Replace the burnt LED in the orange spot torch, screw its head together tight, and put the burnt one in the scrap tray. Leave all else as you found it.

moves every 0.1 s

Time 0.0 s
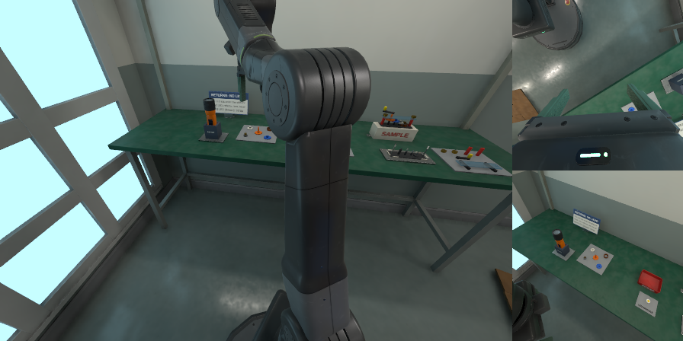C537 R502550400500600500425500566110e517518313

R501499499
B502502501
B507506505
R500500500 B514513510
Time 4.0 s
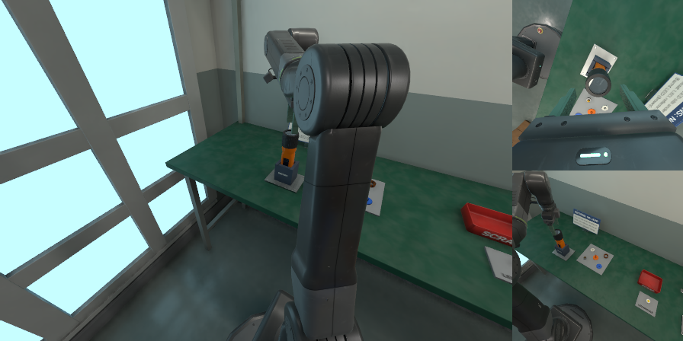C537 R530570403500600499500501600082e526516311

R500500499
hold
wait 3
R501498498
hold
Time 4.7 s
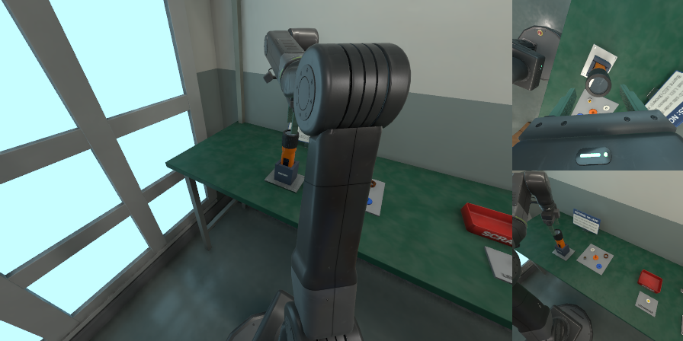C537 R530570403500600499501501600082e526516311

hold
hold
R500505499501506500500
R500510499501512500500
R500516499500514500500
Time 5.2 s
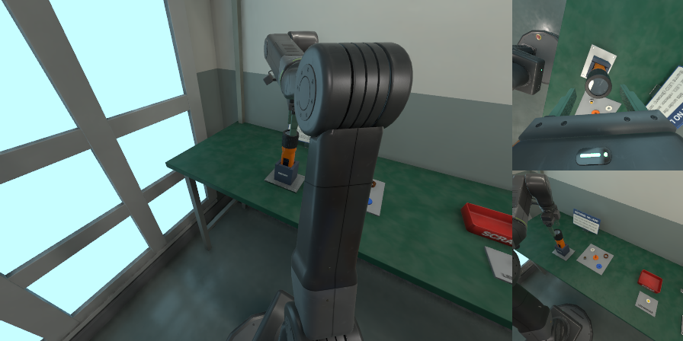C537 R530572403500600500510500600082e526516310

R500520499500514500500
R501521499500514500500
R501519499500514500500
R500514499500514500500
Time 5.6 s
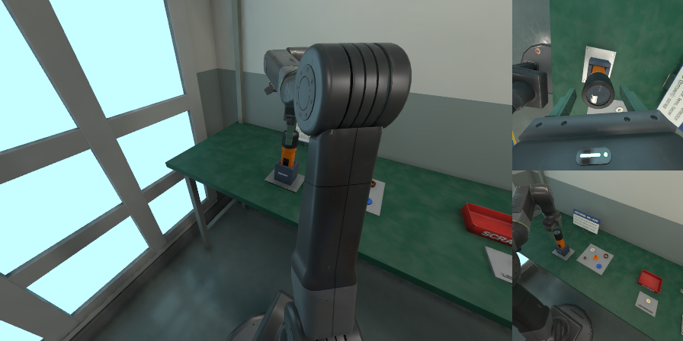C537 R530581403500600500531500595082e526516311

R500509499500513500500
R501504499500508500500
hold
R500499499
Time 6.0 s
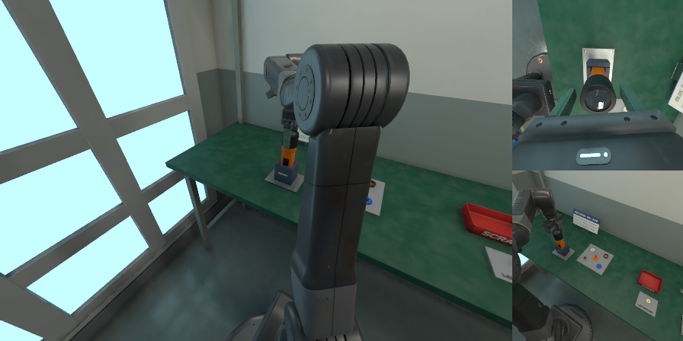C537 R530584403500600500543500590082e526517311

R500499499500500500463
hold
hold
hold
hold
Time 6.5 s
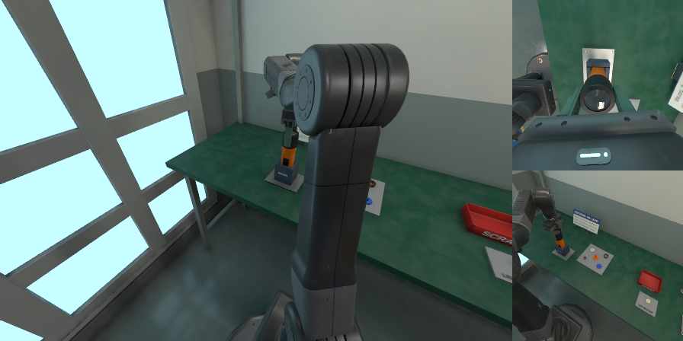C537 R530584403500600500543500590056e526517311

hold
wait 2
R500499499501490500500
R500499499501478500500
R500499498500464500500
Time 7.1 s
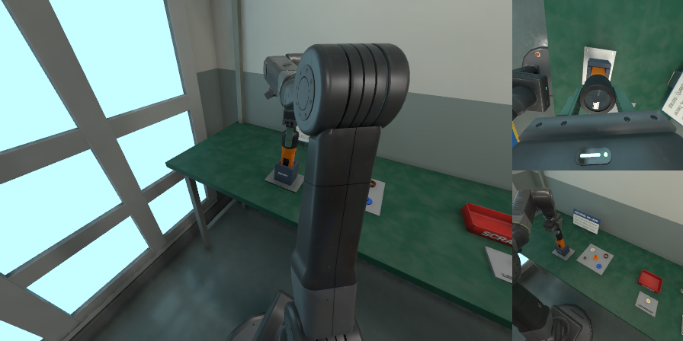C537 R530584403500600500529500596056e526517311

R500499498500452500500
R500499498500447500500
R500499498500447500500
R500499498500447501500
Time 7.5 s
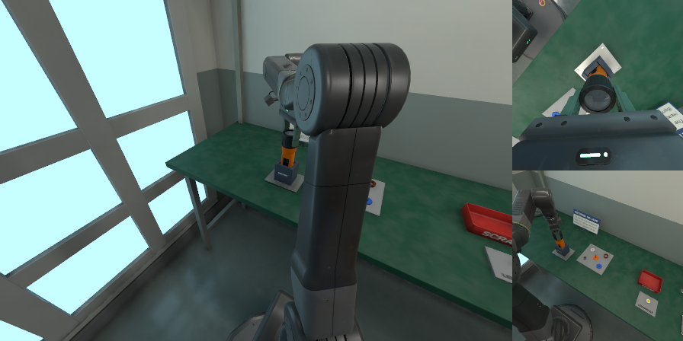C537 R530584403501600500454500589056e525516311

R500499499499446501500
R500499499499446500500
R500499498499447500500
R500499498500447500500
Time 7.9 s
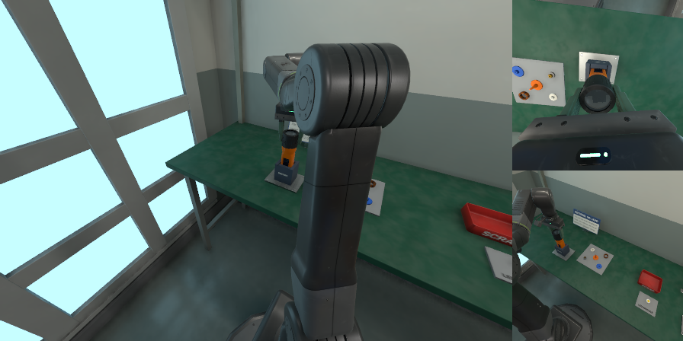C537 R530584403500600500404500527056e525516311

R501499498500446501500
R501499498499446500500
R500499498499447500500
R500499498499447500500
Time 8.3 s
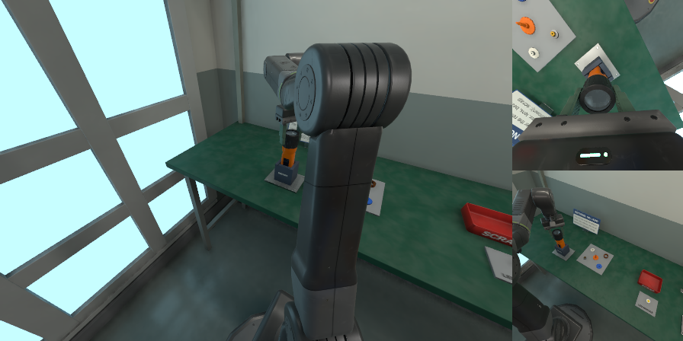C537 R530584403500600501414500449056e526516311

R500499498499446500500
R500499498499446500500
R500499498499447500500
R500499498499447500500
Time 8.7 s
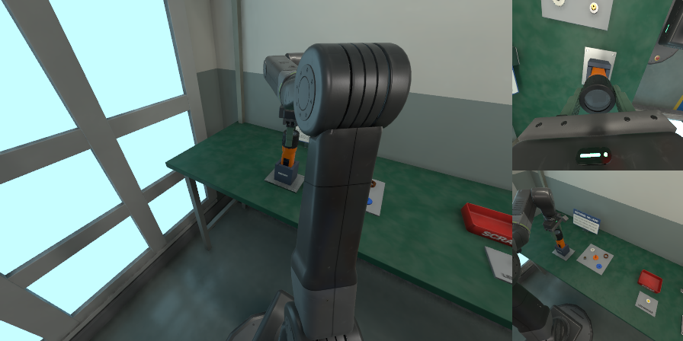C537 R530584403500600501479501402056e526516311

R500499498499446500500
R501499498499446500500
R501499498499447500500
R501499498499447500500
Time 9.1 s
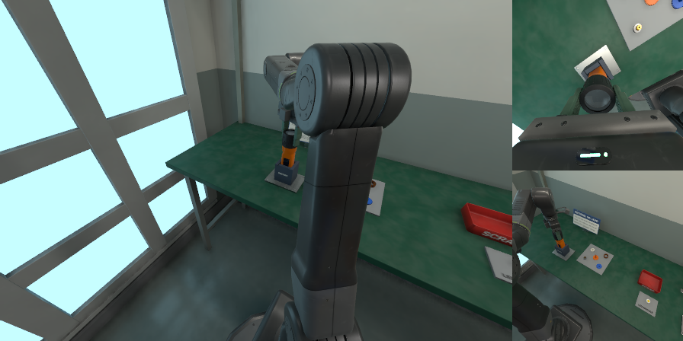C537 R530584403500600501557501418056e526516310

R501499498499446500500
R501499498499446500500
R501499498499450500510
R500499498499470499507
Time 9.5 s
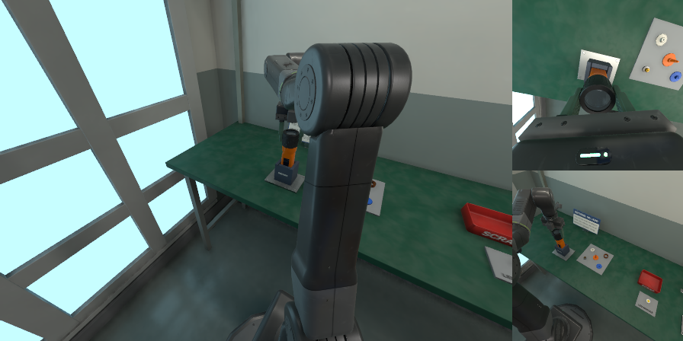C537 R530584403499600501599501484056e526516311

R500499498499490499500
hold
R501499499500500500500
hold
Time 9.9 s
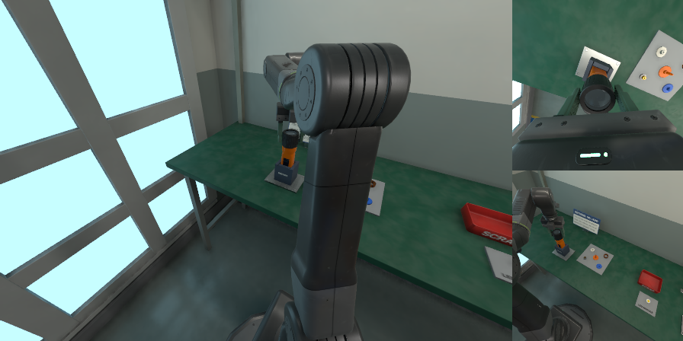C537 R530583403500600500600500493063e526516311

hold
hold
R500499499500523500500
R500499499500546500500
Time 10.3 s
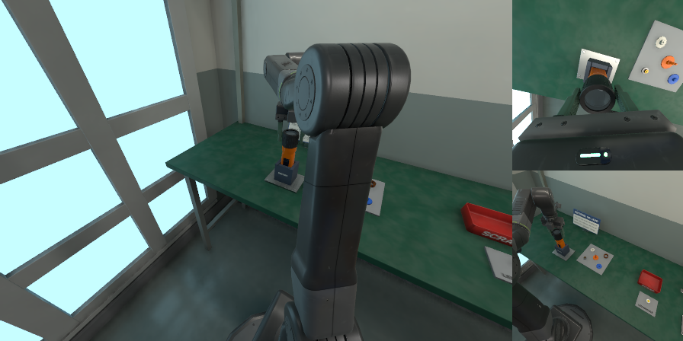C537 R530583403500600500595500469063e526516311

R501500499500554500500
R501500499500555500500
R500499499500555500500
R500499499500555500500
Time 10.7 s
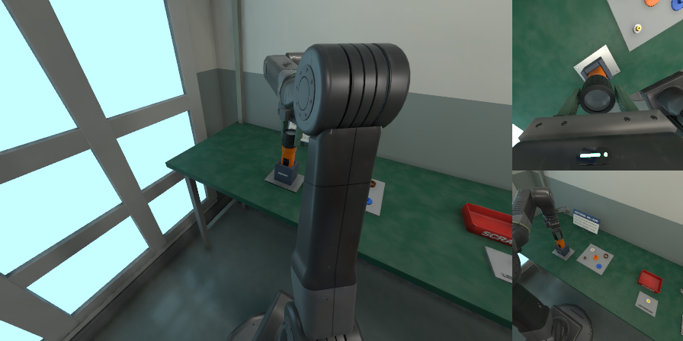C537 R530583403500600500541500409063e526516311

R500499499500555500500
R501499499500554500500
R501500499500554500500
R500500499500555500500
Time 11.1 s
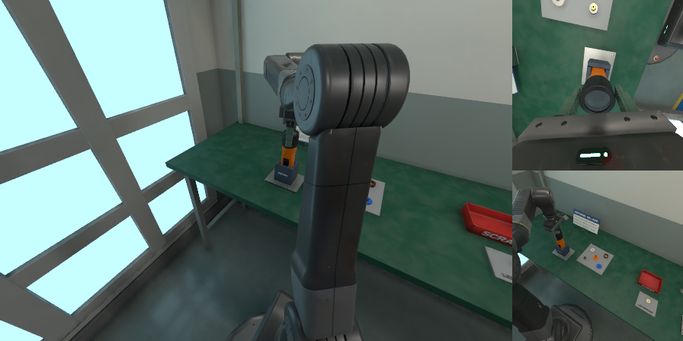C537 R530584403500600500460500409063e526516311

R500499499500555500500
R500499499500554500500
R501499499500554500500
R501499499500555500500
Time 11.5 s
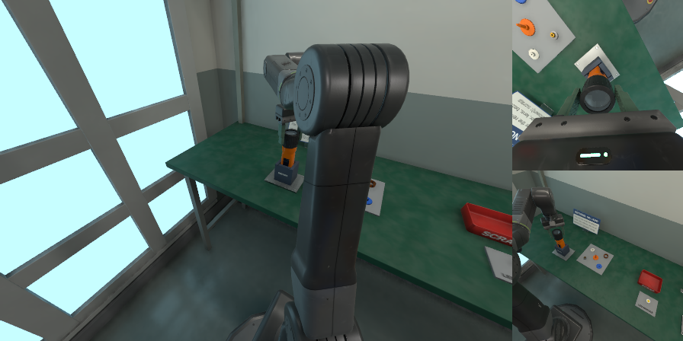C537 R530583403500600500405500468063e526517311

R500500499500555500500
R500500499500555500500
R500499499500555500500
R501499499501554500500
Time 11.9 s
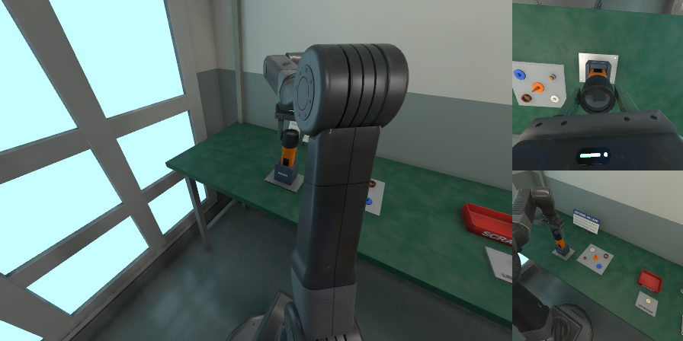C537 R530583403500600500413500550063e526517311

R501499499501554500500
R500499498500555500500
R500499499500555500500
R500500499500554500500
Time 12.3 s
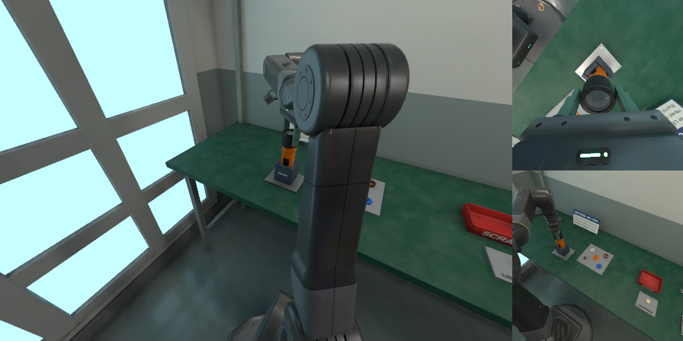C537 R530583403500600500478500598063e526517311

R500500499500554500500
R501499499500555500500
R501499499501555500500
R500499499501555500500
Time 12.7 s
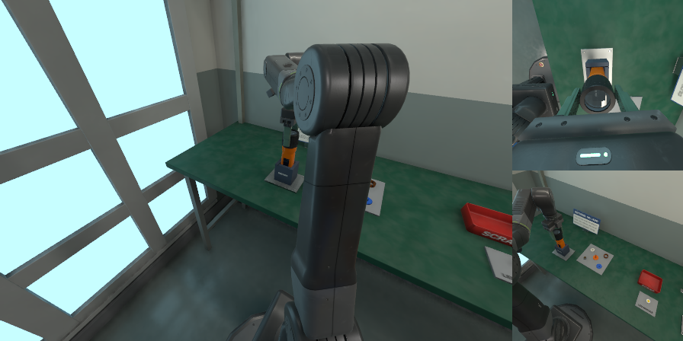C537 R530584403500600500558500581063e526517311

R500499499500554500500
R500499499500551500500
R501500499500532500500
hold
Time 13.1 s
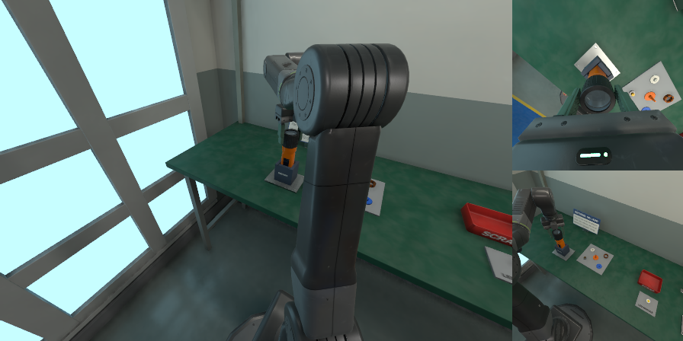C537 R530584403500600500594500535063e526517311

hold
R500499499500500500482
hold
hold
hold
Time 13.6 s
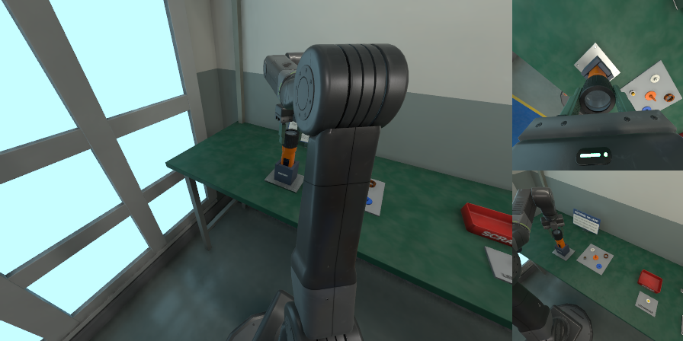C537 R530583403500600499594500535056e526517311

hold
hold
R500499499501477500500
R500499499501453500500
R500499498500446500500
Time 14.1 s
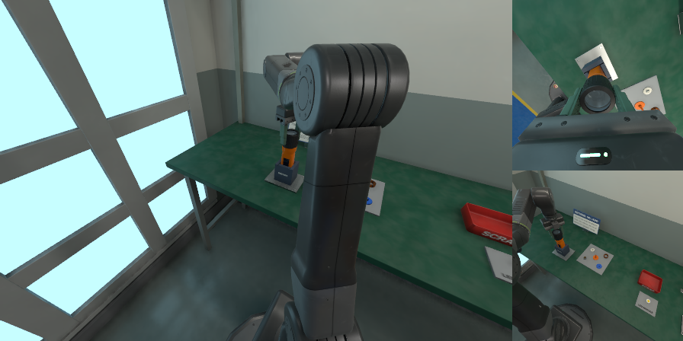C537 R530583403500600500576500565056e525517311

R501499499500446500500
R501499499500445501500
R500499499500445501500
R500499499500445500500
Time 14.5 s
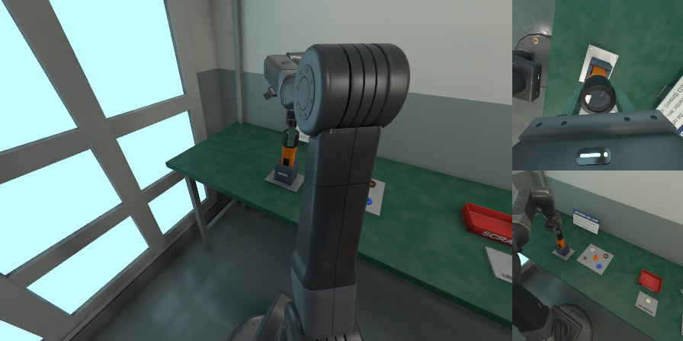C537 R530583403500600500503500600056e526516311

R500499499500445500500
R500499498500446500500
R500499498500446500500
R500499499499445500500
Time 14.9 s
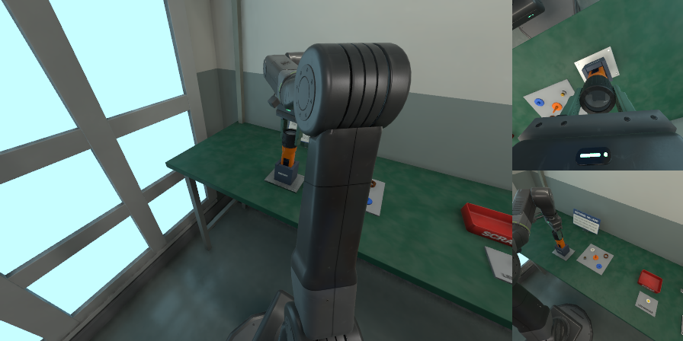C537 R530583403500600501428500570056e526516311

R501499499499445500500
R501499498500445500500
R501499498500446500500
R500499499499446500500
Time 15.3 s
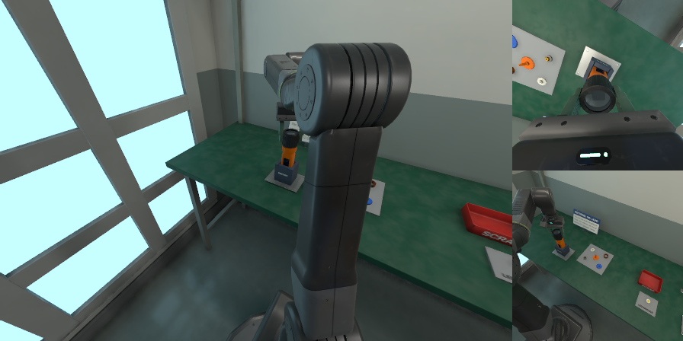C537 R530583403500600501400500493056e526516311

R500499499499445500500
R500499498500445500500
R500499498500445500500
R500499499500445500500
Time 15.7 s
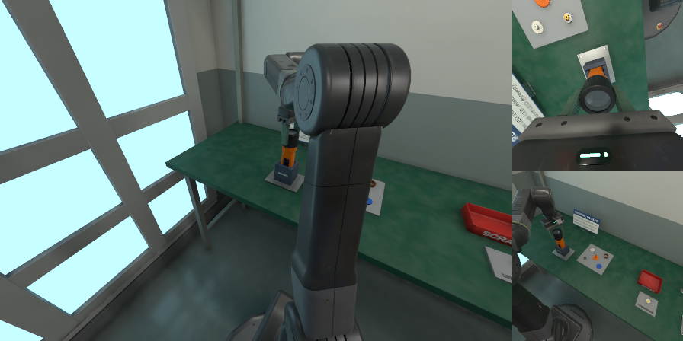C537 R530583403500600500438500421056e526516311

R500499499500446500500
R501499499500446500500
R501499498500445500500
R500499498500445500500
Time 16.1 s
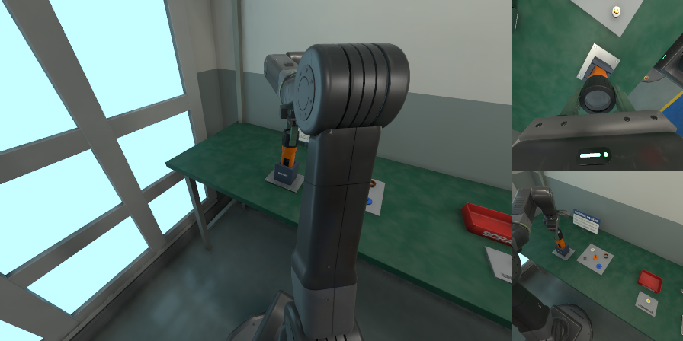C537 R530583403500600500517500401056e526516311

R500499499500445500500
R500499499500445500500
R500499499500446500500
R500499498500446500500
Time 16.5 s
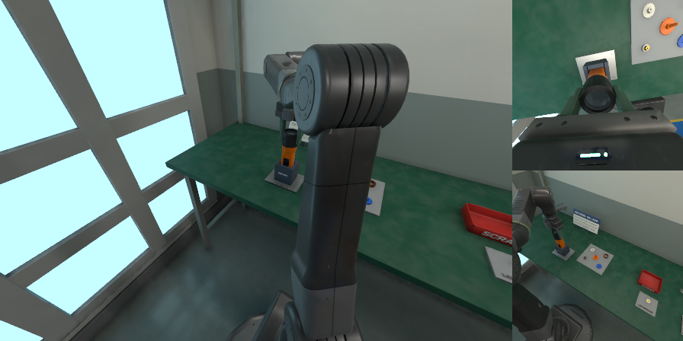C537 R530583403500600500584500446056e526517311

R501499498500449500510
R501499499500468500507
R500499499500489500500
hold
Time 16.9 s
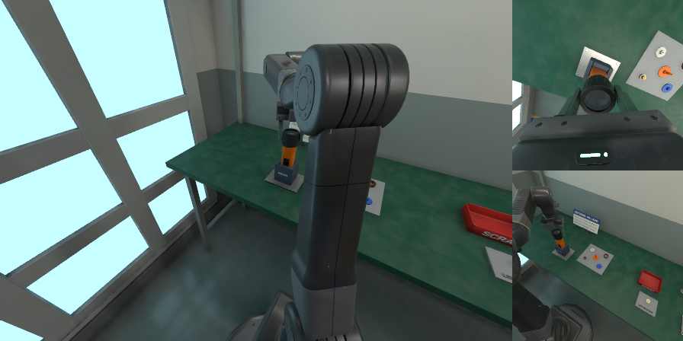C537 R530583403500600500600500493065e526517311

hold
hold
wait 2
R501500499500523500500
R501500499500546500500
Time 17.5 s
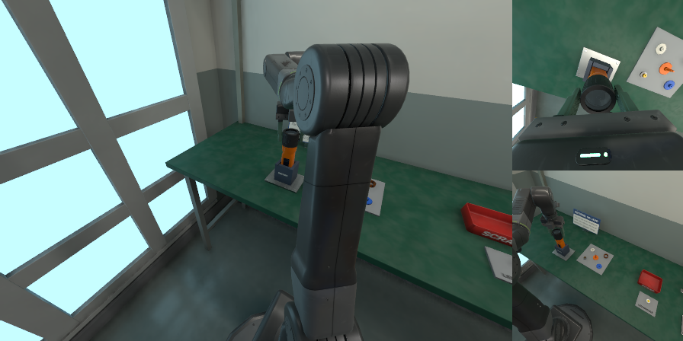C537 R530583403500600500598500479063e526517311

R501499499500554500500
R500499499501555500500
R500499499501555500500
R500499498500554500500
